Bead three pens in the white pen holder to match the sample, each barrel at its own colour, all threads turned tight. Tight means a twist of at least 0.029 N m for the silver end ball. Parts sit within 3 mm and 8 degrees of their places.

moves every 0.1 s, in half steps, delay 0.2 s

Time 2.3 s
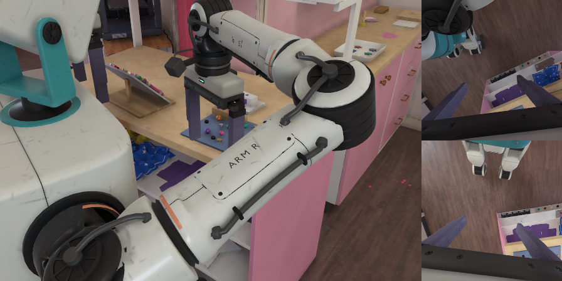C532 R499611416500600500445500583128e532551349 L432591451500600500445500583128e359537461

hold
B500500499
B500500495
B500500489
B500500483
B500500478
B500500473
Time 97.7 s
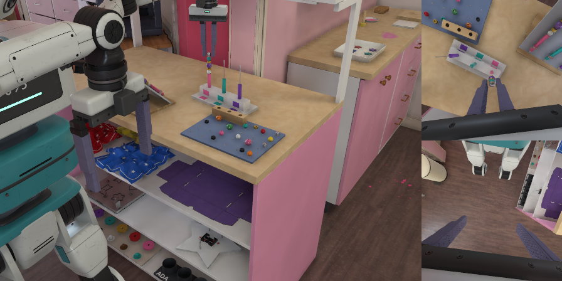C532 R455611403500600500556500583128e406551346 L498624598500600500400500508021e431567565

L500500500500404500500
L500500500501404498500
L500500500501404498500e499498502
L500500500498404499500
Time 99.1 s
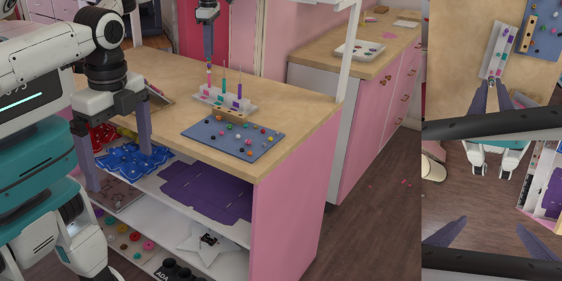C532 R455611403500600500556500583128e406551346 L498624598500600500469500405018e431565565

hold
L500500500500522500496
L500500500500560500500
L500500500500586500500
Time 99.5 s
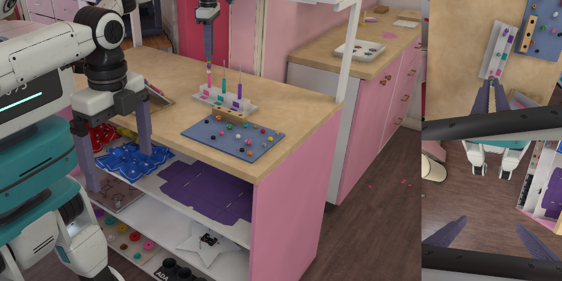C532 R455611403500600500556500583128e406551346 L498624598500600500467500406013e431565565

L500500500500594500500e499510502
L500500500500594500500
L500500500500594500500
L500500500500596500500
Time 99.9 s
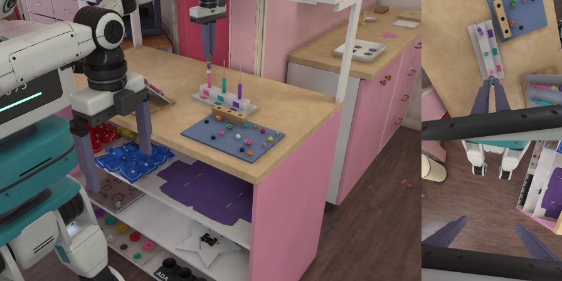C532 R455611403500600500556500583128e406551346 L498624598500600500417500444013e431566565

L500500500500596500500
L500500500500596500500e502508501
L500500500500596500500
L503500500500594500500
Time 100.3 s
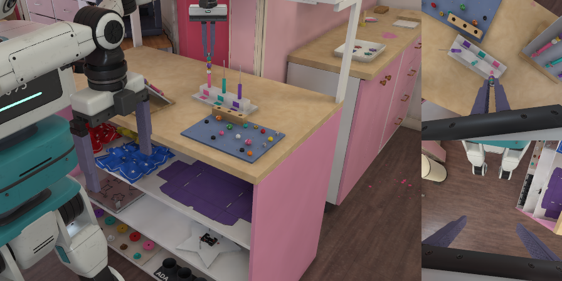C532 R455611403500600500556500583128e406551346 L498624598500600500401500513013e431567565

L503500500500594500500
L500500500500574500500
L500500500501536498500
hold
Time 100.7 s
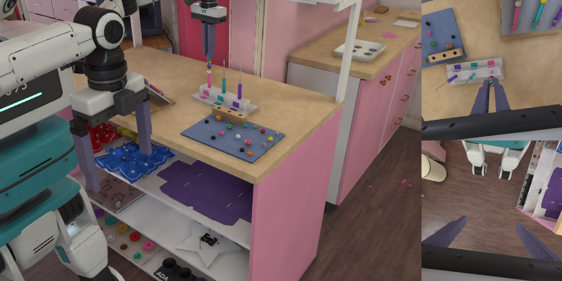C532 R455611403500600500556500583128e406551346 L498624598500600500433500574013e432567565

L500500500500500500500
hold
hold
L500500500500500500510
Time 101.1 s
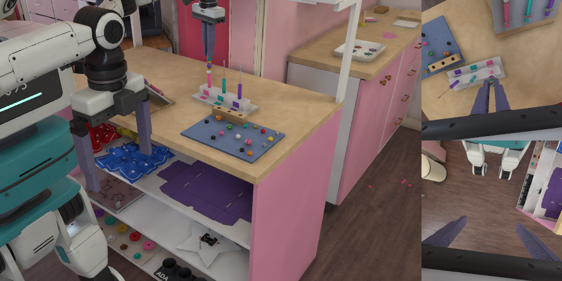C532 R455611403500600500556500583128e406551346 L498624598500600500439500579013e431567565

L500500500500500500508
hold
hold
hold
hold
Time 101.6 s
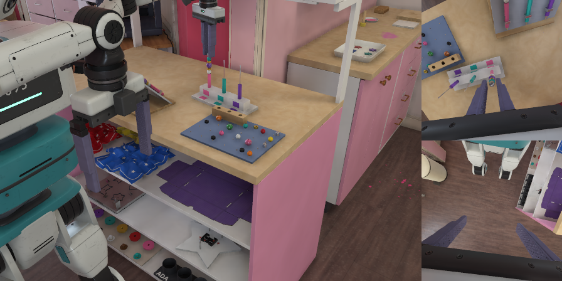C532 R455611403500600500556500583128e406551346 L498624598500600500439500579023e431567565

L500500500500478500500e502506501
L500500500500440500500
L500500500500414500500
L500500500500406500500
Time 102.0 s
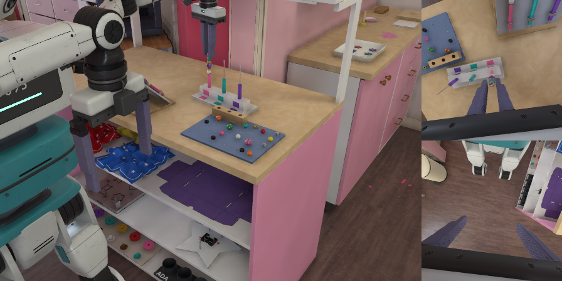C532 R455611403500600500556500583128e406551346 L498624598500600500430500571021e431568565

L500500500500404500500e500500500
L500500500498404499500
L500500500498406499500
L499500502500406500500
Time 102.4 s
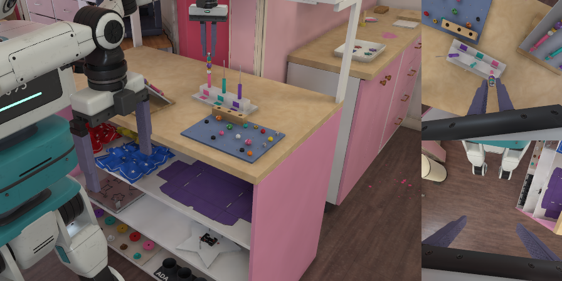C532 R455611403500600500556500583128e406551346 L498624598500600500400500508021e431567565

L500500500500404500500e498498499
L500500500500404500500
L500500500500406500500
L500500500500406500500
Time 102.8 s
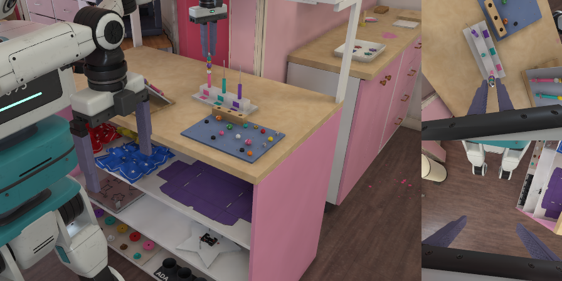C532 R455611403500600500556500583128e406551346 L498624598500600500420500440021e431566565

L500500500500426500500e496500499
L500500500500464500500
hold
L500500500
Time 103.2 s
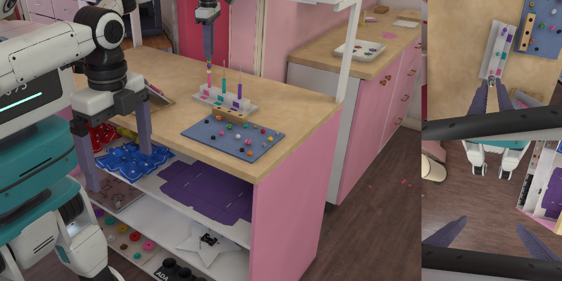C532 R455611403500600500556500583128e406551346 L498624598500600500468500405021e431565565

hold
L500500500500500500488
hold
hold
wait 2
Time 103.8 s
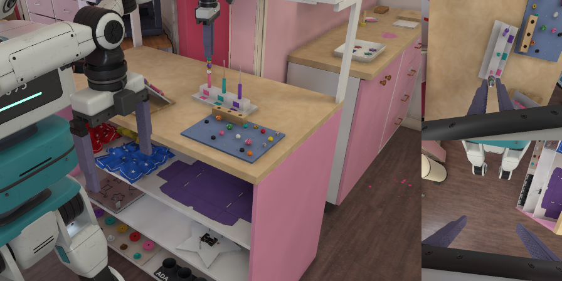C532 R455611403500600500556500583128e406551346 L498624598500600500469500405014e431566565

hold
L500500500500522500500
L500500500500560500500
L500500500500586500500
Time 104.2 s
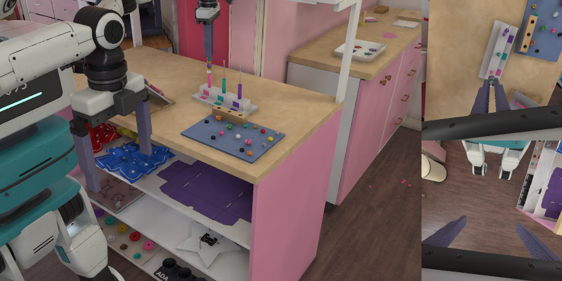C532 R455611403500600500556500583128e406551346 L498624598500600500467500406013e431566565

L500500500500594500500e497508500
L500500500500596500500
L500500500500596500500
L500500500500594500500
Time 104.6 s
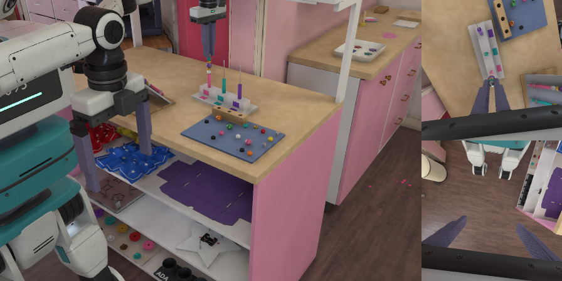C532 R455611403500600500556500583128e406551346 L498624598500600500417500444013e431566565

L500500500500594500500
L500500500500596500500e499508502
L500500500500596500500
L501500498500594500500
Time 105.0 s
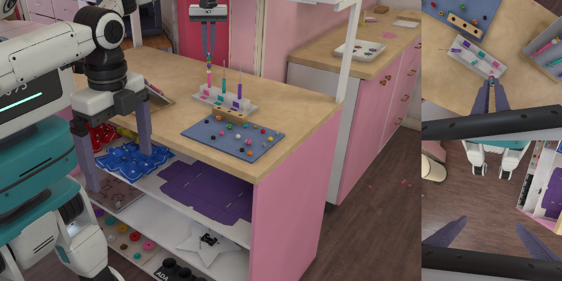C532 R455611403500600500556500583128e406551346 L498624598500600500401500513013e431567565

L501500498500594500500
L500500500500574500500
L500500500500536500500
hold
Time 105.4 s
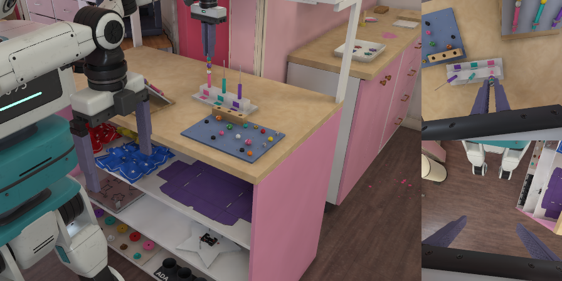C532 R455611403500600500556500583128e406551346 L498624598500600500432500574013e431567565

hold
L500500500498500499510
L500500500498500499508
hold
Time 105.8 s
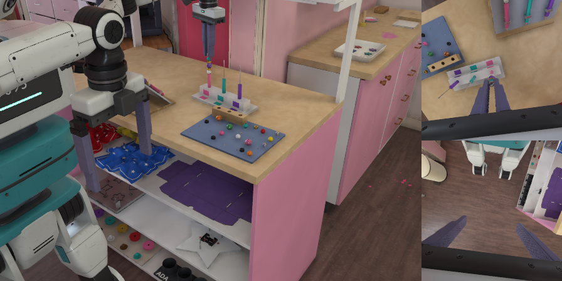C532 R455611403500600500556500583128e406551346 L498624598500600500439500579013e431567565

hold
hold
hold
L500500500500494500500e502508501
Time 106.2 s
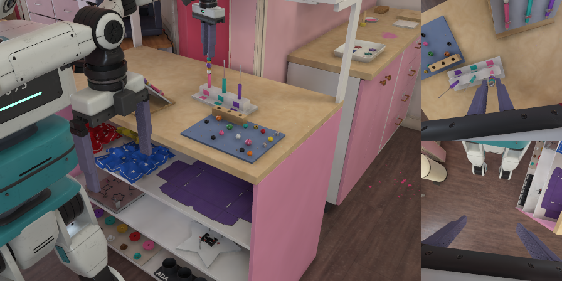C532 R455611403500600500556500583128e406551346 L498624598500600500439500579021e431567565

L500500500500460500500
L502500501500424500500
L500498500500408500500
L500500500500404500500
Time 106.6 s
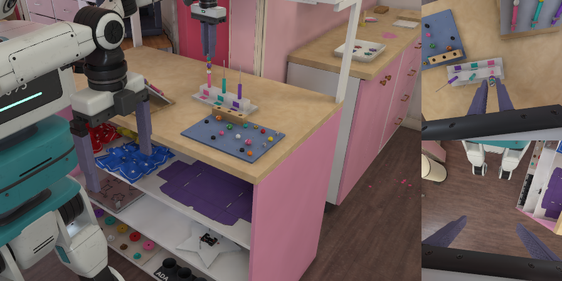C532 R455611403500600500556500583128e406551346 L498624598500600500424500565021e431568565

L500500500500404500500e500500500
L500500500500406500500
L500500500500406500500
L500500500500404500500
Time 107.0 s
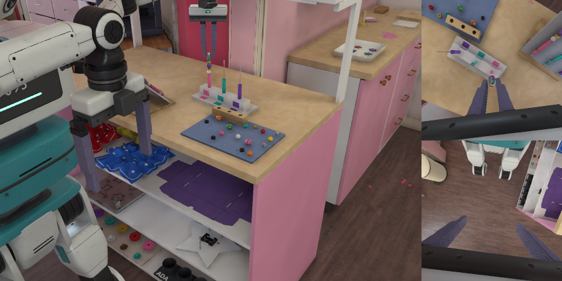C532 R455611403500600500556500583128e406551346 L498624598500600500400500499021e431567565

L500500500500404500500e500500500
L500500500500406500500
L500500500500406500500
L499500502500412500500
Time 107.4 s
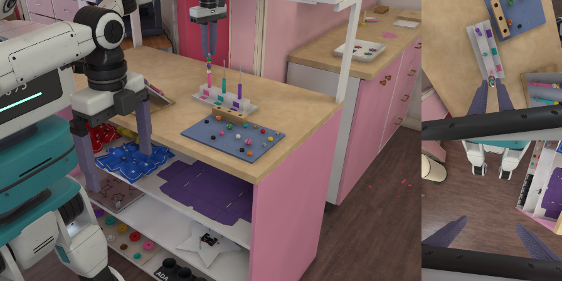C532 R455611403500600500556500583128e406551346 L498624598500600500426500433021e431566565

L500500500501444498500
hold
L500500500500498500500
hold
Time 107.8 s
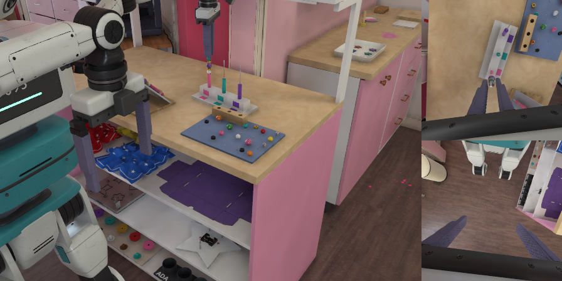C532 R455611403500600500556500583128e406551346 L498624598500600500469500405021e431565565

hold
L500500500500500500488
hold
hold
hold
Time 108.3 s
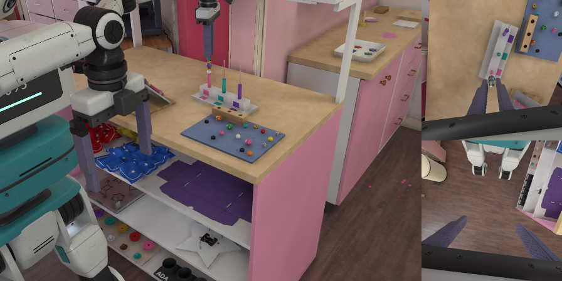C532 R455611403500600500556500583128e406551346 L498624598500600500469500405021e431565565

L500500500500508500500
L500500500500540500500e499508502
L500500500500576500500
L500500500500592500500
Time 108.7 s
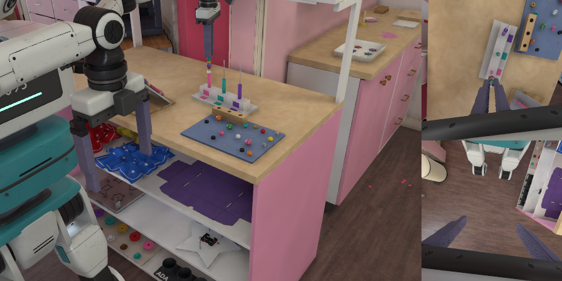C532 R455611403500600500556500583128e406551346 L498624598500600500463500407013e431565565

L500500500500594500500
L500500500500594500500e503508502
L500500500500594500500
L500500500500596500500
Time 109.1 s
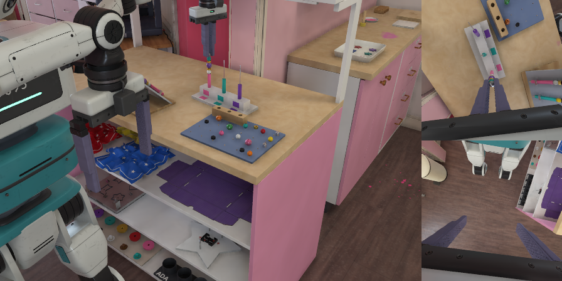C532 R455611403500600500556500583128e406551346 L498624598500600500412500452013e431566565

L500500500500596500500
L500500500500594500500
L501500498500594500500e502508501
L501500498500596500500
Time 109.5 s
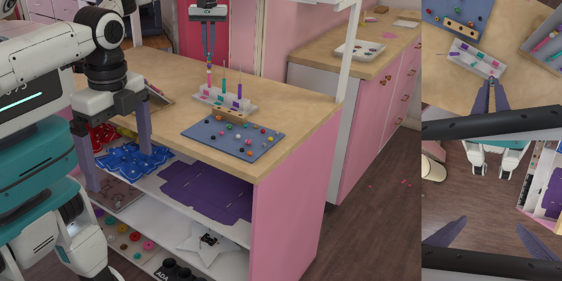C532 R455611403500600500556500583128e406551346 L498624598500600500402500522013e431567565

L500500500500590500500
L500500500500554500500
L500500500500518500500
hold
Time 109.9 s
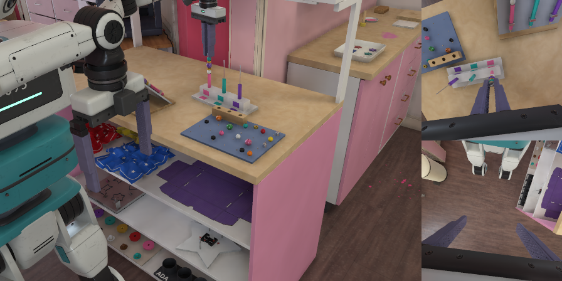C532 R455611403500600500556500583128e406551346 L498624598500600500437500577013e431568565

hold
L500500500500500500510
L500500500500500500508
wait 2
L500500500500494500500
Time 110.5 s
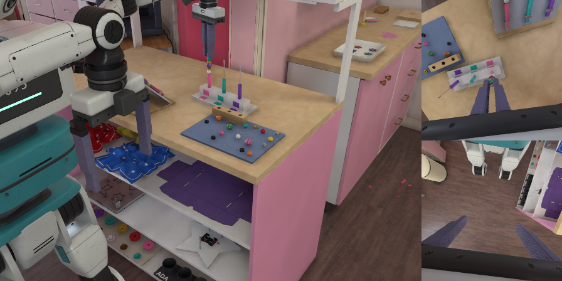C532 R455611403500600500556500583128e406551346 L498624598500600500439500579014e431568565

L500500500500460500500
L500500500500424500500e500500500
L500500500500408500500
L500500500500406500500
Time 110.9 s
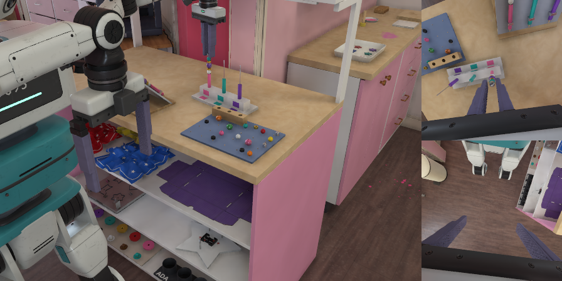C532 R455611403500600500556500583128e406551346 L498624598500600500430500571021e431568565

L500500500500404500500e500500500
L500500500500404500500
L501500498500404500500
L500500500500404500500
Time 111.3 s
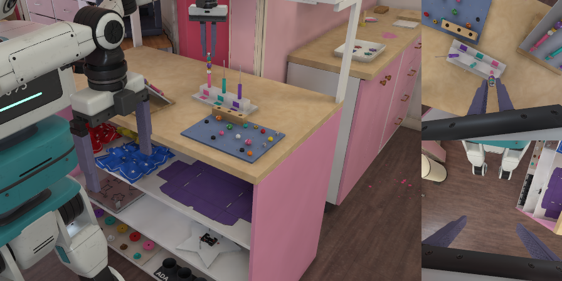C532 R455611403500600500556500583128e406551346 L498624598500600500400500508021e431567565

L500500500500406500500e496500499
L500500500501406498500
L500500500500406500500
L499500502500412500500
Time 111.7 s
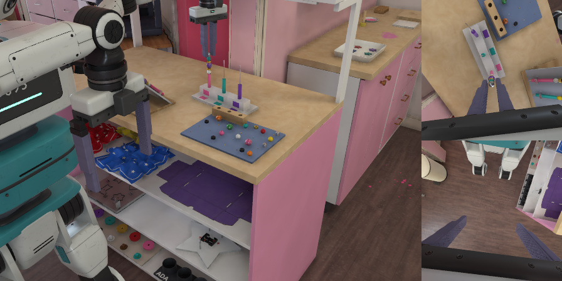C532 R455611403500600500556500583128e406551346 L498624598500600500420500440021e431566565

L500500500500444500500
L500500500500480500500
hold
hold
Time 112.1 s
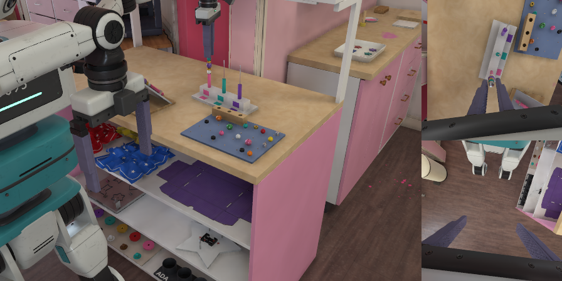C532 R455611403500600500556500583128e406551346 L498624598500600500468500405021e431565565

L500500500500500500488
hold
hold
hold
hold
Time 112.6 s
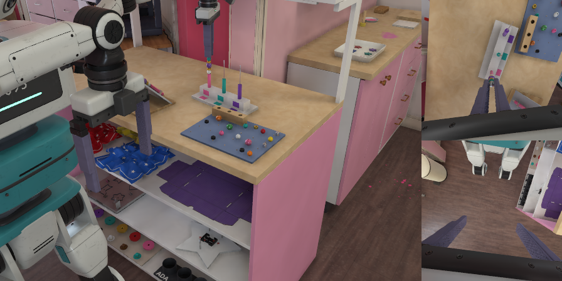C532 R455611403500600500556500583128e406551346 L498624598500600500469500405013e431565565

hold
L500500500500522500500
L500500500500560500500e499510502
L500500500500586500500
L500500500500594500500
